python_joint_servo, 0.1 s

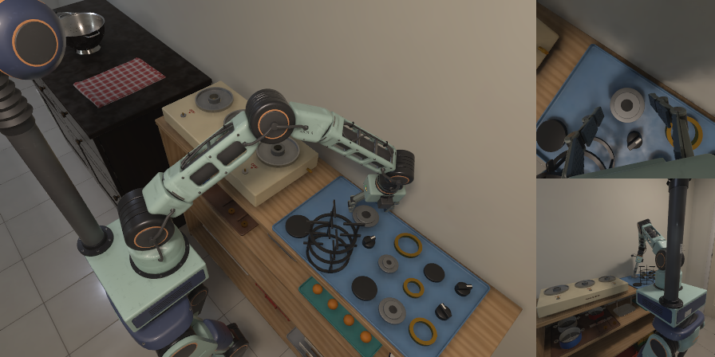R joints 16 51 -22 76 40 59 -102, 607 -234 73, 19 22 -96, 76 -65 0, 97. Torso joints 405. Base. Camera -72 -527 980, 43 49 -76, 75 -66 1
arm.servo_j([0.279, 0.888, -0.391, 1.319, 0.697, 1.035, -1.773])
arm.gripper.move(0.097)
torso.move(0.405)
base.move(0.000, 0.000, 0.000)

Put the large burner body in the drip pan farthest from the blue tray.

arm.servo_j([0.272, 0.920, -0.403, 1.325, 0.731, 1.013, -1.801])
torso.move(0.404)
